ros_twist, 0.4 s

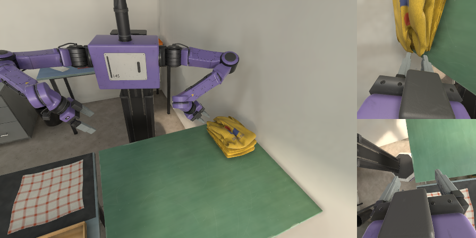R 411 -137 255, -24 52 -82, 96 28 -11, 94. L 275 408 138, -20 70 -68, 19 -66 -73, 30. Base. Camera 1045 164 789, -76 10 -64, 10 99 4

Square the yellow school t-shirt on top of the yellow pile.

right_twist: {linear: {x: 0.000, y: 0.000, z: 0.000}, angular: {x: 0.00, y: 0.00, z: 0.00}}
right_gripper: {position: 0.094}
left_twist: {linear: {x: 0.014, y: -0.030, z: 0.077}, angular: {x: -0.36, y: -0.10, z: 0.02}}
left_gripper: {position: 0.030}
cmd_vel: {linear: {x: 0.000, y: 0.000}, angular: {z: 0.000}}
